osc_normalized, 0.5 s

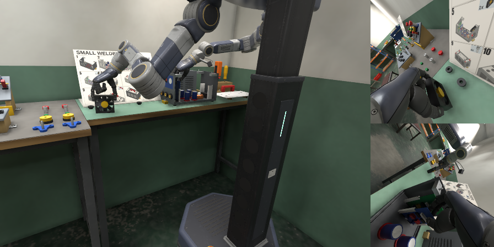R 438 83 942, 42 14 -90, -9 99 11, 8, tips 14 35 124, 23 58 125, 6 59 125, -10 40 66, -22 39 60. L 396 490 888, -1 0 -100, -28 -96 0, 51, tips 15 -2 125, 15 -92 125, 6 -44 64, -10 -41 57, -22 -41 51. Base. Camera -550 689 1104, 78 -53 -34, -55 -83 5

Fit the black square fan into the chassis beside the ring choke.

[-0.041, -0.015, 0.127, 0.000, 0.000, 0.000, 0.82, 0.000, 0.000, 0.000, 0.000, 0.000, 0.000, 0.000, 0.000, 0.000, 0.000, 0.000, 0.000, 0.000, 0.000, 0.000, 0.000, -0.009, 0.007, 0.000, 0.000, 0.000, 0.25, 0.007, -0.102, -0.014, 0.003, 0.098, -0.011, 0.000, -0.005, 0.004, 0.000, 0.000, 0.000, -0.002, -0.004, -0.006, 0.000, 0.000, 0.000]
